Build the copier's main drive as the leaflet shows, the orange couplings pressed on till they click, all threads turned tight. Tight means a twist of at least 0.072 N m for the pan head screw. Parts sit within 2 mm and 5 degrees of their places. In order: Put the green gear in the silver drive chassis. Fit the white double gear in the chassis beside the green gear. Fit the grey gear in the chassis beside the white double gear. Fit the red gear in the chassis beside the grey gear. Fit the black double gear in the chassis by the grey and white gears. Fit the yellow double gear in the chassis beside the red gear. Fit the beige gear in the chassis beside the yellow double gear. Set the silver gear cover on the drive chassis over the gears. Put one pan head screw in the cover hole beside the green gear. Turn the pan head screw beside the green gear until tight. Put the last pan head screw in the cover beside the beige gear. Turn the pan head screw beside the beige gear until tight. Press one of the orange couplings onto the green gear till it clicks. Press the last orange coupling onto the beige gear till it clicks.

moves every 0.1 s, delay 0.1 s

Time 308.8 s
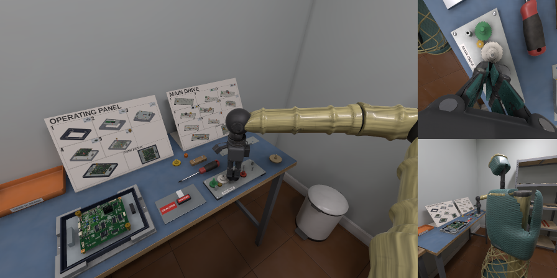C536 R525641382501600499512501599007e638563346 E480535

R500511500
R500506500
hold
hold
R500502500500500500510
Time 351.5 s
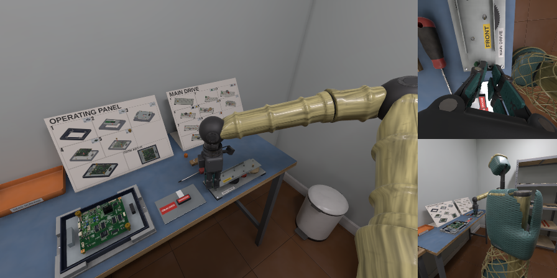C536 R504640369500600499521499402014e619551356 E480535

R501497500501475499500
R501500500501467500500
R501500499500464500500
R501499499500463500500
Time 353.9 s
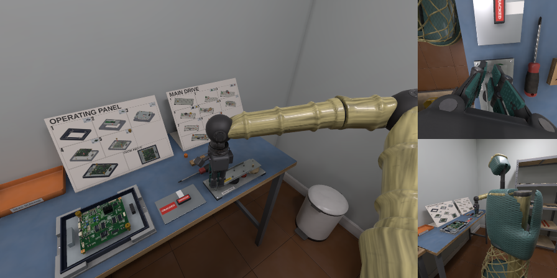C536 R508638368499600500472499596014e626558354 E480535

R501500500500463499500
R502500499500463500500
R502499499501464500500
R501499499501464500500
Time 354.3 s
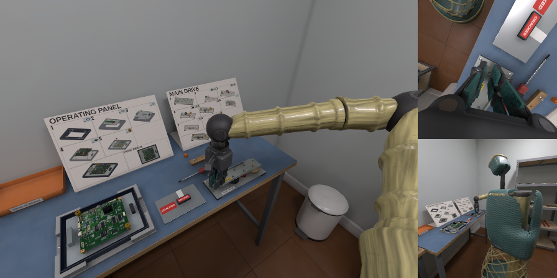C536 R509638368499600499425500566014e627560353 E480535

R501500500500463500500
R501500500500463499500e501506501
R502500499500463499500
R501500499500463500500
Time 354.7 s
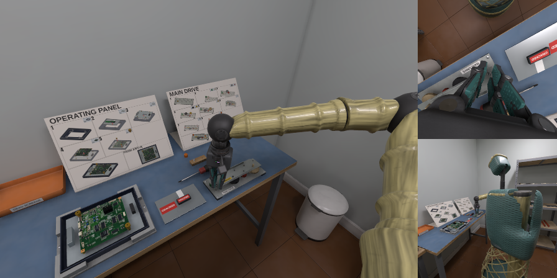C536 R509638368499600499401499515014e628561353 E480535

R501500500500463500500
R501499500501463500500
R501500499501463500500
R501500499500464499500
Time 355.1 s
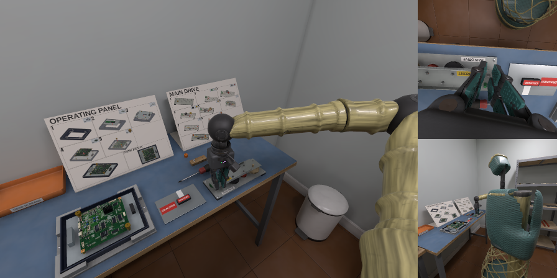C536 R510638368500600499409499459014e628561353 E480535

R501500500500467499500e500504501
R500500500500471500500
R501501499500479500500
R501501499500486500500
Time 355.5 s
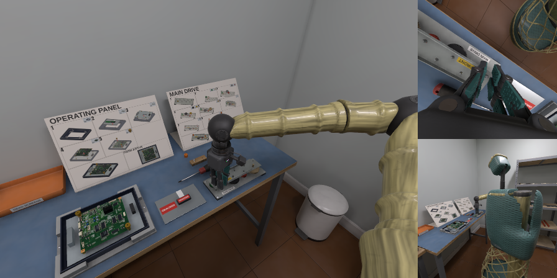C536 R511638368501600499440499420014e628562353 E480535

R500505500500493500500
R499508500
R500509499
R500508499
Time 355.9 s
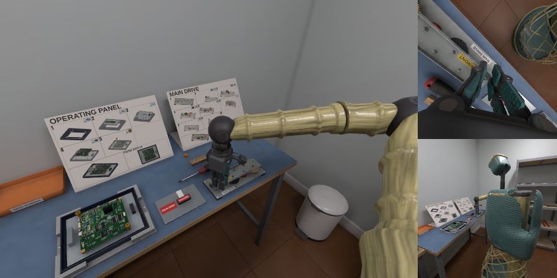C536 R511640368501600499451499413014e628563353 E480535

R500505500
hold
R499500500
hold
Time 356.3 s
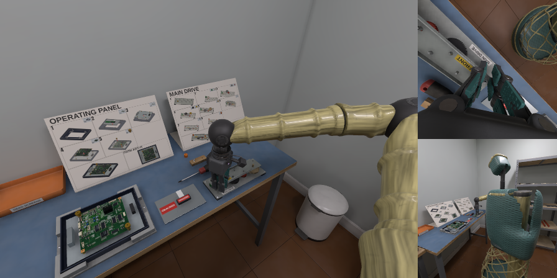C536 R511642368501600498451499413014e628564354 E480535

hold
R498500498500517500486
R497500496501534500500
R495500496500543499500e497499503
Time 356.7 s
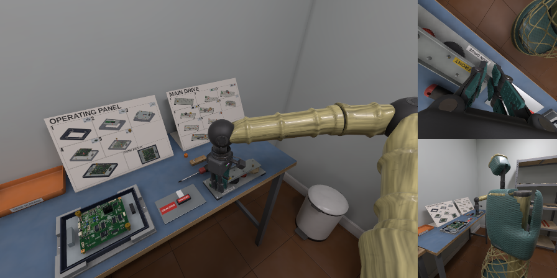C536 R511642367501600499436500423011e628563354 E480535

R495500496500546500500e495500503
R494500497500548500500e496499503
R494500498500549500500e496498503
R494500499500550500500e493499504
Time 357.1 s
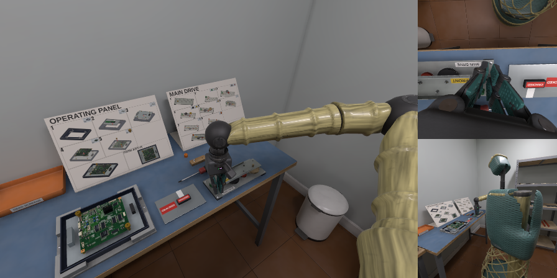C536 R508642366501600499401501484008e626563355 E480535

R494500501500550500500
R494500502500550500500
R494500503500550500500
R495500504500550500500e495499503
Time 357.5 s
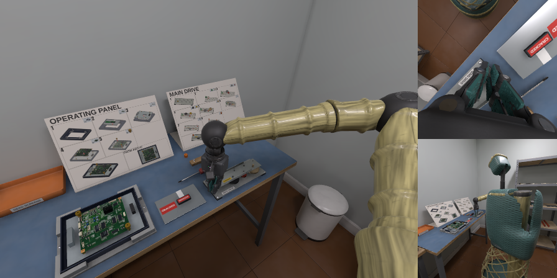C536 R506643367501600499418502557008e623561357 E480535

R496500505500550500500e497500502
R496500505500551500500e497498502
R497500505501547500500e498497501
R498500504501539500500e500497500
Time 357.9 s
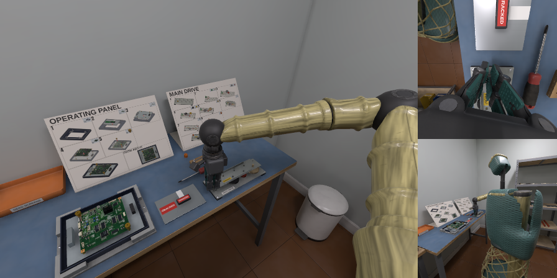C536 R504643369501600499480502598008e621560358 E480535

R499499503500526500500
R499499501500512500500
hold
hold
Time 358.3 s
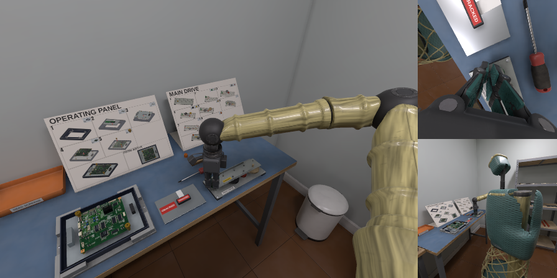C536 R504643370501600499513501599008e620559358 E480535

R499499497500482500510
R499499495500464500505
R501499494500455501500e504504498
R502500494500450501500e505507498
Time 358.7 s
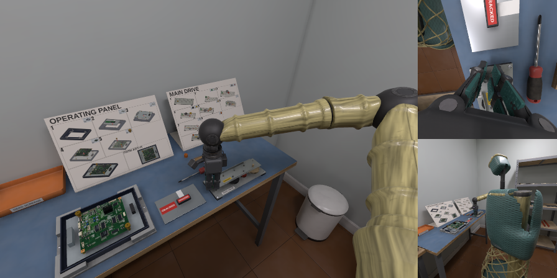C536 R504642369501600499478501597013e620559358 E480535

R504500494500449500500e505505498
R504499495500450500500e505503497
R505499496500450500500e506502496
R506500497500450500500e507503496
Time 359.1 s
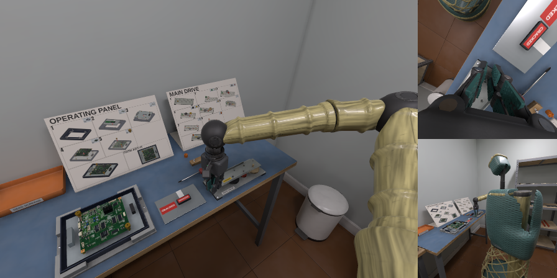C536 R506642366501600499416501554013e623561357 E480535

R506500498500450500500e505505497
R506500499500450500500
R505500501500450500500
R505499502500451500500
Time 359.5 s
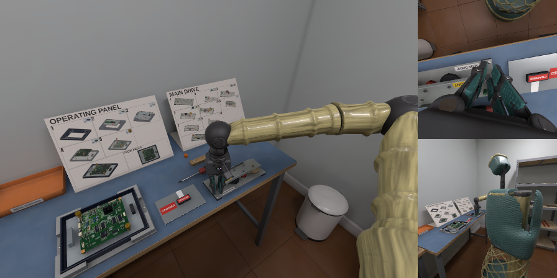C536 R509643366501600499402500480013e626563355 E480535

R504499502500452500500e505504497
R504500503500456500500e503506498
R503500503500463500500
R502500503500474500500
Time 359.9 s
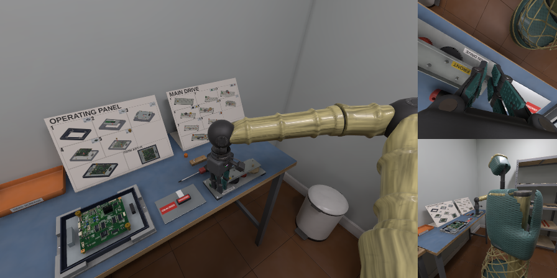C536 R511642367501600499437500422013e628564354 E480535

hold
R499500499500507500487
R497500497500525500500
R495500496500538499500
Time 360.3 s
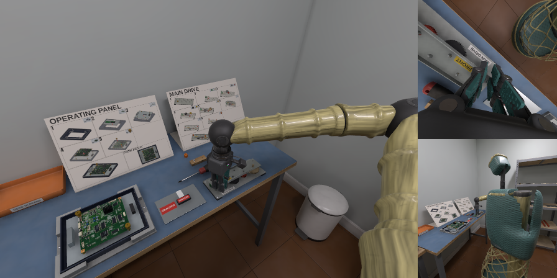C536 R511643367500600499442499419009e628564353 E480535

R495500496500545499500e494499504
R495500497500548500500e495502503
R494500498500549500500
R493500499500549500500
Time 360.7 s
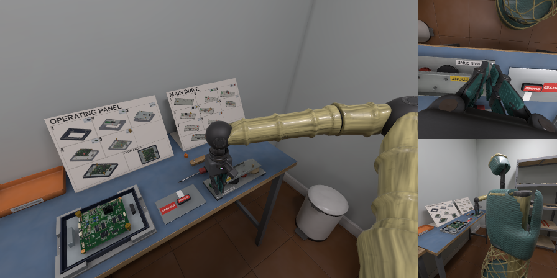C536 R509643366501600499403501475008e626563355 E480535

R494500501500550500500
R494500502500550500500e495499503
R494500503501550500500e496499503
R495500504501550500500e495498503
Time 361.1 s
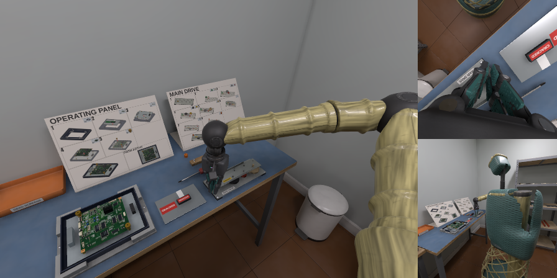C536 R506643366501600499413502548008e624561357 E480535

R496500505500550500500e497498502
R497500505500551500500e495499502
R498500506500550499500e496497502
R499500505500543499500e498497501
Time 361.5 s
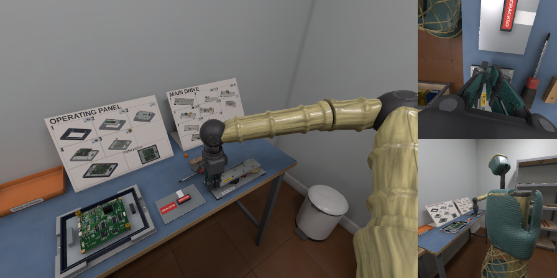C536 R504643368501600499471501596008e621561358 E480535

R500500504501534500500e499499500
R500499502501519500500
R500499500500506500500
hold
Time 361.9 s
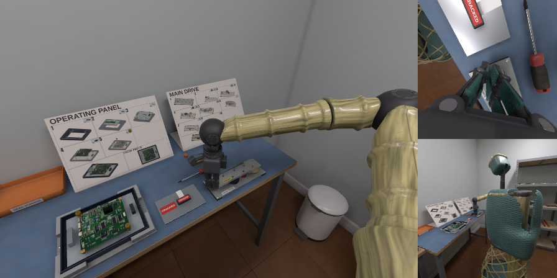C536 R504643370501600499512501599008e621560358 E480535

hold
R499499497500483500510
R500499495500465500505
R501499494500455500500
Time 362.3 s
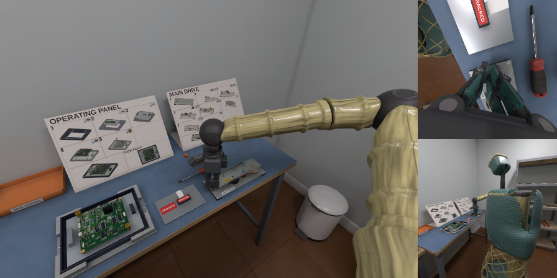C536 R504643369501600499494501600014e621560358 E480535

R502500494500450500500e502505499
R503500495500449500500e504506498
R504500495500450500500e506503497
R505499496500450500500e504503497
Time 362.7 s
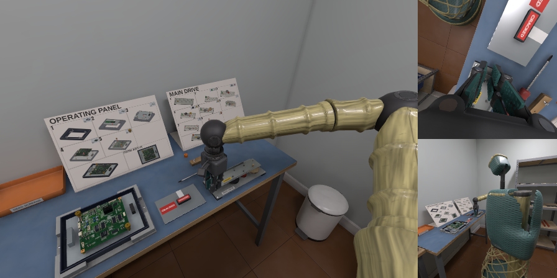C536 R505642367501600499428501569013e622561357 E480535

R505499497500450500500e505504497
R506500498499450500500e507504496
R506500499499450500500e507502496
R506500501500451500500e507503496
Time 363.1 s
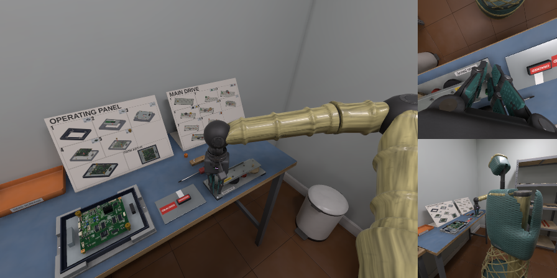C536 R508642366501600499400501499013e625562356 E480535

R505500502500451500500e505503497
R504500502500452500500e506502497
R504499503500456500500e503502498
R504500503500463500500e504503498
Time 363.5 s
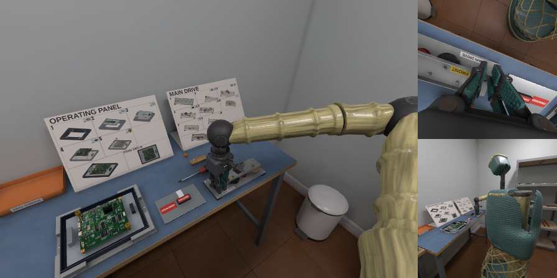C536 R510642367501600499426500432013e627563354 E480535

R502500503500474500500
hold
R498500499500507500487
R498500496500525500500
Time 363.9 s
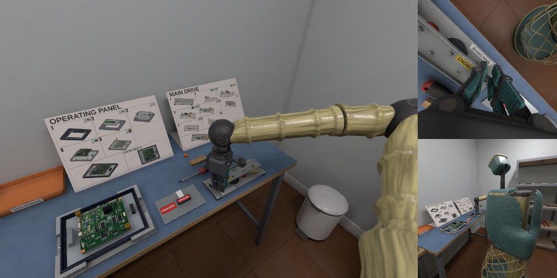C536 R511643368501600499449499414013e628564354 E480535

R496500496500538500500
R496500496500545499500e496499503
R495500497500548499500e494500504
R494500498500549500500e495498503
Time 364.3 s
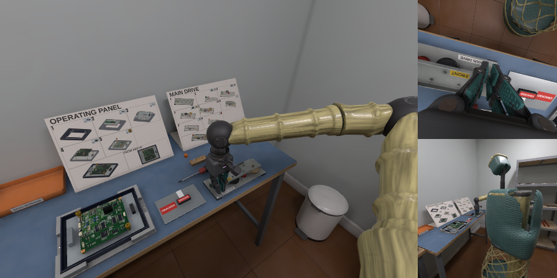C536 R509643366501600499410500457008e627564354 E480535

R494500499500550500500e495497503
R494500500500550500500e495497503
R494500501500550500500e495497503
R494500502500550500500e493498504
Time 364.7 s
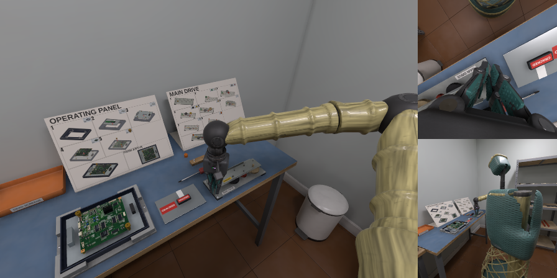C536 R507642366501600499405501531008e624562356 E480535

R495500503500550499500e494497504
R495500504500550499500e493497504
R496500505500550500500e495497502
R497500505501550500500e498497501
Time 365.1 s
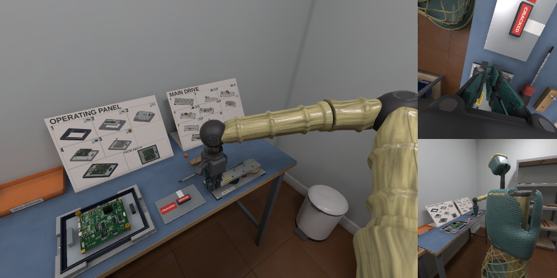C536 R505643368501600499453502588008e622561358 E480535

R498500505501543500500e497499501
R499500504500533500500e500499500
R499499502500519500500
hold
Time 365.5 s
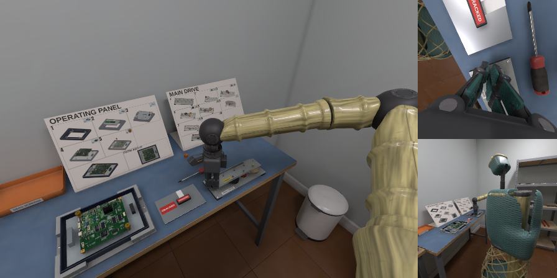C536 R504643370501600499510501599008e620560358 E480535

hold
R499499497500483500510
R499499495500465501505
R501499494500455501500e504503498
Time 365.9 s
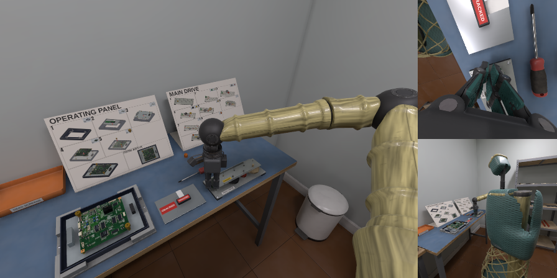C536 R504643369501600499495501600011e620560358 E480535

R502499494500450500500e503505499
R503499495500449500500e504504498
R504500495500450500500e506503497
R506500495500450500500e507503496
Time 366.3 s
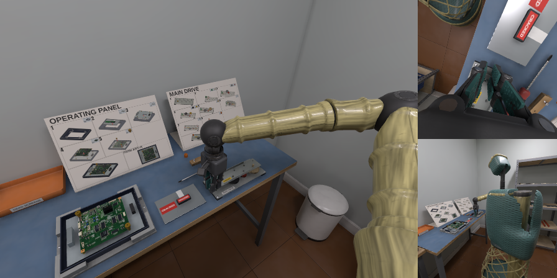C536 R505642367501600499428501569013e622561357 E480535

R506500497500450500500e507502496
R506500498499450500500e507503496
R505500500499451500500e506504497
R505500501500452500500e506504497
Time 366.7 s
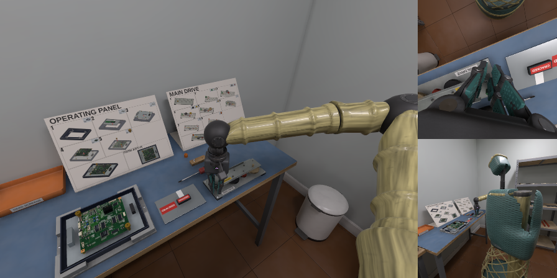C536 R508642366501600499400501500013e625562355 E480535

R505500502500452500500e506503497
R505499502500452500500e505504497
R504499503500456500500e506502497
R503500503500462500500
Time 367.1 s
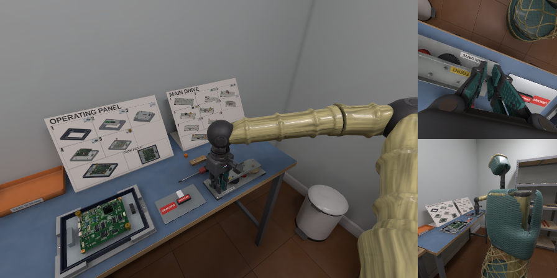C536 R510642367501600499426500433013e628564354 E480535

R501500502500473500500
R500500501500487500500
R499501499500505500487
R498501497500524500500
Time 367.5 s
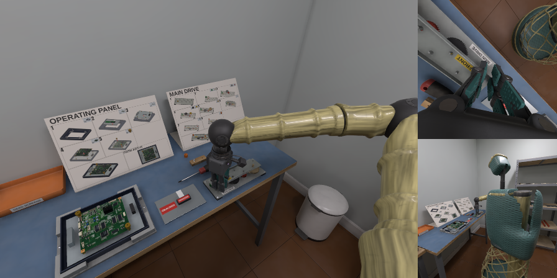C536 R511643368501600499450499414013e628564354 E480535

R496500496500537500500
R496500496500545499500e496500503
R495500497500548499500e495502504
R494500498500549500500
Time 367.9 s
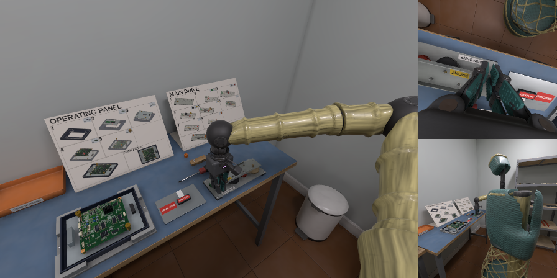C536 R510643366501600499410501456008e627563354 E480535

R494500499500549500500
R494500500500549500500
R494500501500550500500e495498503
R494500502500550500500e493500504
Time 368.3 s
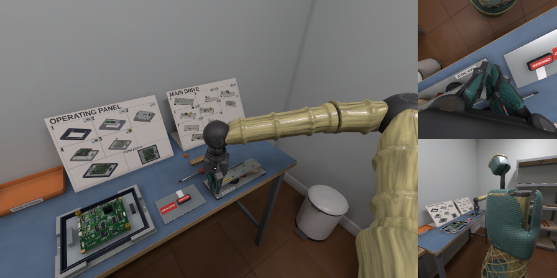C536 R507643366501600499404501529008e624562356 E480535

R495500503500550500500e495498503
R495500504500550500500e494498503
R496500505500551500500e496498502
R497500506501551500500e495498502
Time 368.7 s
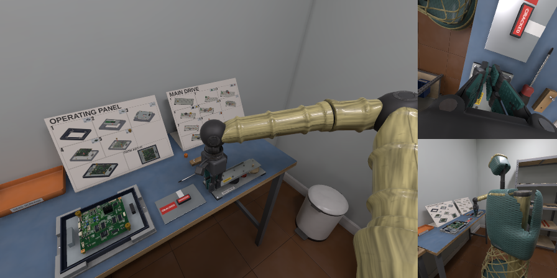C536 R505643368501600499452502588008e622561358 E480535

R498500505501544499500
R499500504500534500500
R499500502500520500500
hold
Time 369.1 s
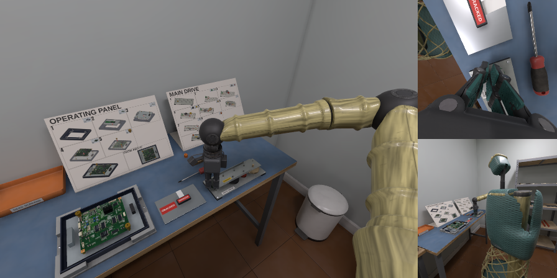C536 R504643370501600498510501600008e621560358 E480535

R499500500
hold
R499500500500498501510
R499499498500484501505
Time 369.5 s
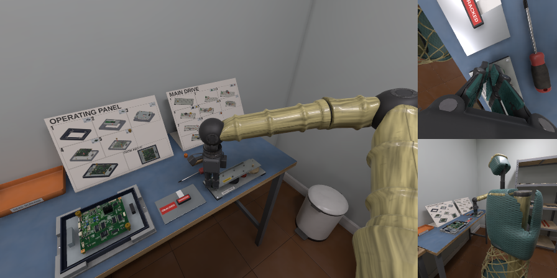C536 R504643370501600499512501599008e620560358 E480535

R500499495500468500500
R501500494500457500500e503504499
R502499494500451501500e504506498
R504499494500449501500e505505497
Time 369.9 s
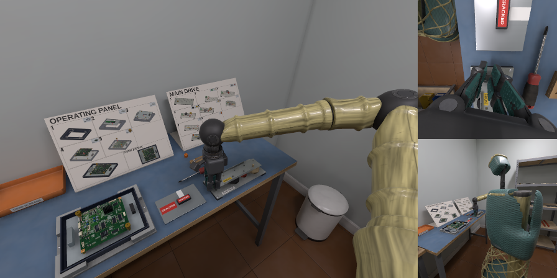C536 R505642368501600499461502592013e621560358 E480535

R504500495500449500500e504503498
R504501496500450500500e506502497
R505500497500450500500e507502496
R506499498500450500500e508504496
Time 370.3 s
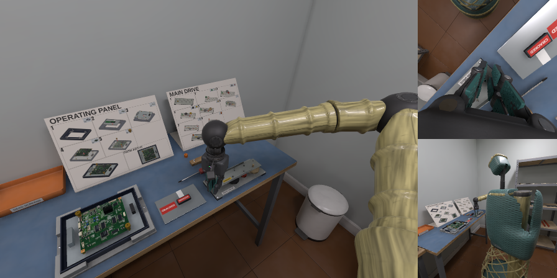C536 R506642366501600499408501539013e624562357 E480535

R506499499500450500500e508503496
R506500500500450500500e507503496
R505500502500451500500e505503497
R504500503500452500500e503503498
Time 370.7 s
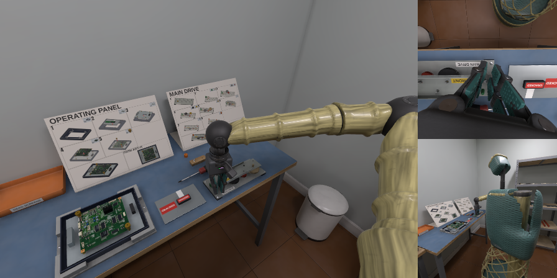C536 R509642366501600499407500464013e627563355 E480535

R504500503500456500500
R504500503500462500500
R502499502500473500500
R500500501500487500500
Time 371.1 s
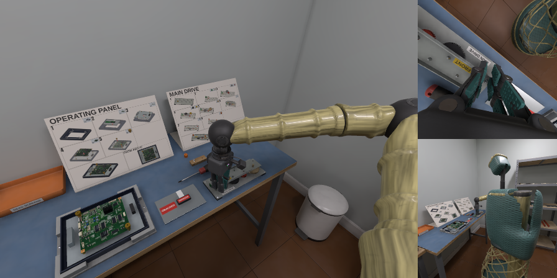C536 R511643368501600499445500416013e628564354 E480535

R498501500500504500487
R497501497500524500500
R496500496500538500500e497500502
R496500496500545499500e496501503
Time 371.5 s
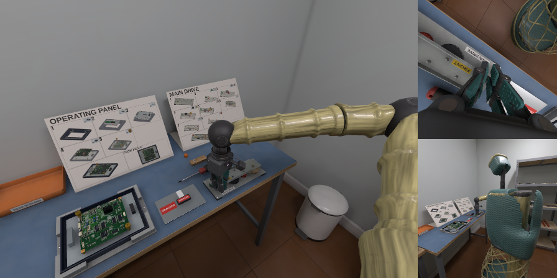C536 R510643367501600499431500427008e628564354 E480535

R494500497500547499500e495499504
R494500498500548500500e495497503
R494500499500549500500e496497503
R494500500500550500500e493499504
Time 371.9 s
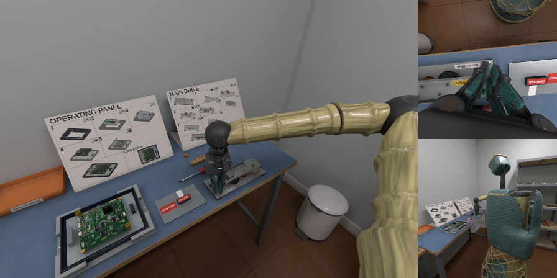C536 R508643366501600499400501491008e626563355 E480535

R494500501500550500500
R494500503500550500500
R495500504500550500500
R496500504500550500500e496499502
